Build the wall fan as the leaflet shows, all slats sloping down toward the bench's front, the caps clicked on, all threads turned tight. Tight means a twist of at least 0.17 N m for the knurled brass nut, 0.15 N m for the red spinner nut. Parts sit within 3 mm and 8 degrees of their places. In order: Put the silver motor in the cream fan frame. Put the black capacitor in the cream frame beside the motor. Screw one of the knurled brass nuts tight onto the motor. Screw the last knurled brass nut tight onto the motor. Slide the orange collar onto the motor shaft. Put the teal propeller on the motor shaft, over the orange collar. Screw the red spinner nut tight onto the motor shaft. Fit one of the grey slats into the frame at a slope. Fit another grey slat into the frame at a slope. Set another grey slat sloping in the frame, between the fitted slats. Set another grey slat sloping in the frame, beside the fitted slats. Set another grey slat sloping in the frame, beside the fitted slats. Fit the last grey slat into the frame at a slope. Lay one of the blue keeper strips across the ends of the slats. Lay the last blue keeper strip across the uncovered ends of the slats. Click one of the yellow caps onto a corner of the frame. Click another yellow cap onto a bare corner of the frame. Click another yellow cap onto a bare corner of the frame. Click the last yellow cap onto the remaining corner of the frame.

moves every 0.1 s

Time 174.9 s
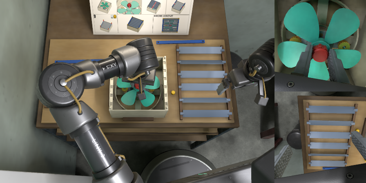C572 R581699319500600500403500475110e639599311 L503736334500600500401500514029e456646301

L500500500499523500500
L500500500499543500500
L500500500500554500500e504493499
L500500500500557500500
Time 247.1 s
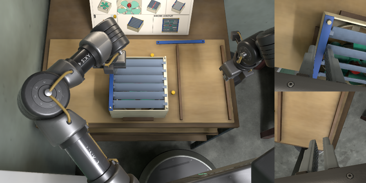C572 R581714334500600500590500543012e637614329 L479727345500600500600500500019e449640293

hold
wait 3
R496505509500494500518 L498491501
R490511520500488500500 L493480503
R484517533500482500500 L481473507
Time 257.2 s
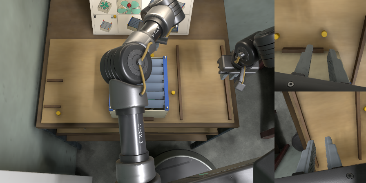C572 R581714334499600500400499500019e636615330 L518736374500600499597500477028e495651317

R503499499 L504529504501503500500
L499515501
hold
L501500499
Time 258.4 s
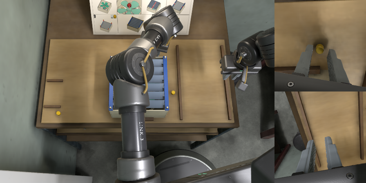C572 R581714334500600500400500500019e637615329 L519753375500600500597500474028e496663320

L499509499
hold
hold
L500499500500500499472
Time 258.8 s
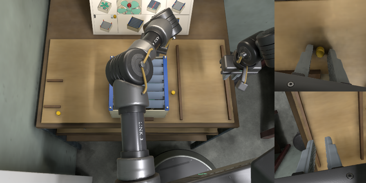C572 R581714334500600500400500500019e637615329 L519756375500600500597501474028e496664320

hold
L500500500
hold
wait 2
L500491500
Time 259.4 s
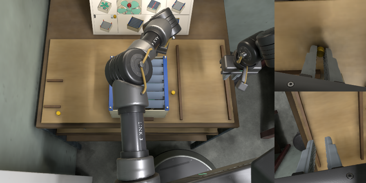C572 R581714334500600500400500500019e637615329 L519756375500600500597500474014e496664320

L500480500
L500466500
L501457499
L502450496
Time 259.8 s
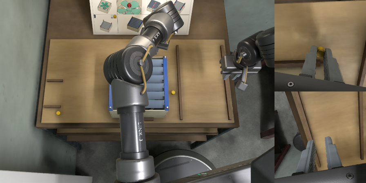C572 R581714334500600500400500500019e637615329 L519744375501600501597500474014e495656318

L504450492
L509455483
L515460475
L518465470e493467486
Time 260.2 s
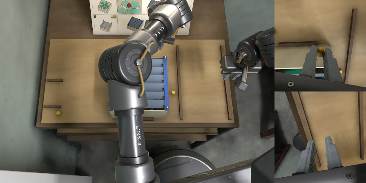C572 R581714334500600500400500500019e637615329 L523725369500600501597500474014e493643314

L517470470e496466484
L513482476e498476488
L508494485
L504500493
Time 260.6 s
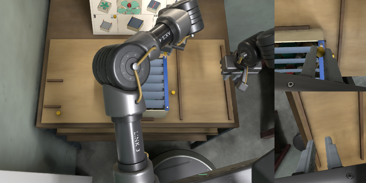C572 R582714334500600500400500500019e638615329 L528717359500600501597500474014e492633309

hold
hold
hold
hold
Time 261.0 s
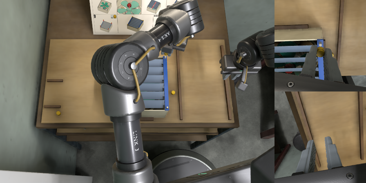C572 R581714334500600500400500500019e637615329 L528717358500600500597500474014e491633309

hold
L500506500
L500511500
L500513500
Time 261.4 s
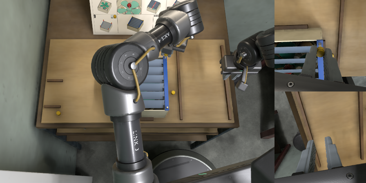C572 R581714334500600500400500500019e637615329 L529719358500600500597500474014e491634310

L500512500
L500511499
L500508499
L500507500
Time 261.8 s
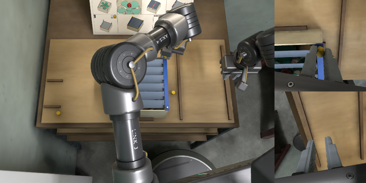C572 R581714334500600500400500500019e637615329 L529723358500600500597500474014e490637311

L500508500
L500509500
L500508500
hold
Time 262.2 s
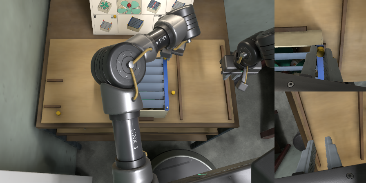C572 R581714334500600500400500500019e637615329 L529725358500600501597500474014e490638311

hold
hold
L500502500
L500498500
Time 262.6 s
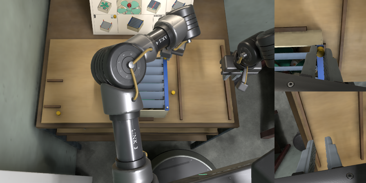C572 R581714334500600500400500500019e637615329 L529725358500600501597500474014e490638311

hold
hold
hold
hold
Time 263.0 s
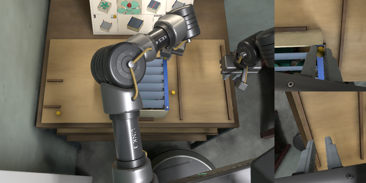C572 R581714334500600500400500500019e638615329 L528725358500600500597500474014e490638311

hold
L500497500500500501510
L500497500500500501508
hold
hold
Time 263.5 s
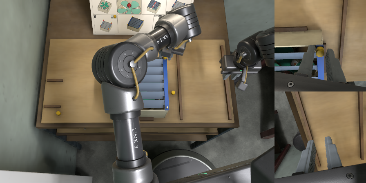C572 R581714334500600500400500500019e638615329 L529725359500600500597500474022e491638311

L500500499
hold
hold
hold
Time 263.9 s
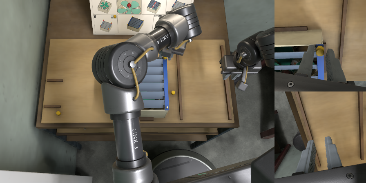C572 R581714334500600500400500500019e638615329 L529725359500600500597500474022e491638311

hold
R494503500500507501509 L499491499
R487508500500516502500 L496482499
R477514500499526504500 L484475498
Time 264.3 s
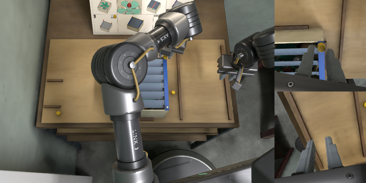C572 R578716334498600500401498514027e636616330 L527720358499600500597501474022e491636310

R471517500499533505500 L471474495
R467519499498537506500 L458482493
R466519499497537506500e479518514 L452493492
R466520499496538507500e479519513 L448499491
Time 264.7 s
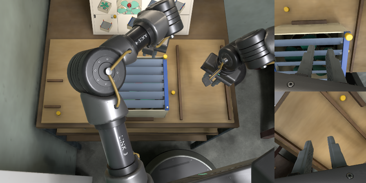C572 R565724334490600500422492562028e628623336 L510714355500600500597500474022e479630304

R467520500496538507500 L449500492
R467520500495538507500 L449500491
R468519500494537506500 L451500491
R468519499493537506500 L452500492
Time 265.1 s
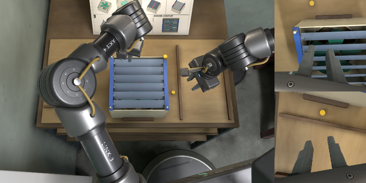C572 R551732334481598500465494593028e619633341 L490714351500600500597500474022e464630298

R470518499493534506500 L455500493
R476515500495527505500 L464499494e482498486
R484510500496518504500 L476499496e490497490
R493504500498510502500 L489499497
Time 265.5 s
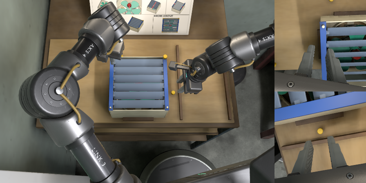C572 R542738334476597500499500600028e614641344 L476714349500600500597500474022e456630292

R499501500
hold
hold
hold
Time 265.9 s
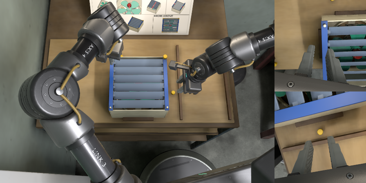C572 R542738334475597500501500600028e613642345 L476714349500600500597500474022e456630292

R498507499500499495500e485498496
R496516499500499490500
R494523500500500486500 L500500500
R493525500500500485500
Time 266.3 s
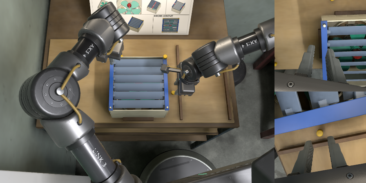C572 R541745334490599500500500600028e603643342 L476714349499600500597501474022e456630292

R495525499500500487500
R497524499501500492500
R500520500
R501516500500500499500
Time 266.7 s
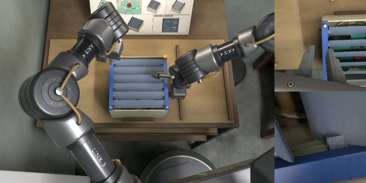C572 R539754333500600500500500600028e591649340 L476714349500600500597500474022e456630292

R501509500
hold
hold
R500499500500500500472
